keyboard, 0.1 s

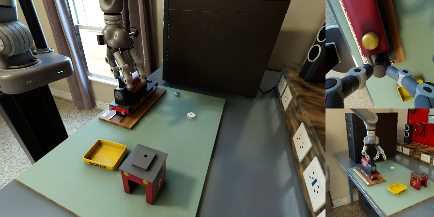R -157 257 614, 0 100 0, 73 0 -69, 21, tips 0 -24 175, 30 100 174, 0 21 178, -30 96 175. Base. Camera 456, 1 55 83, 100 -2 0

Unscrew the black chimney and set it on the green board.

> a1 q11 x15 middle 0 1 1
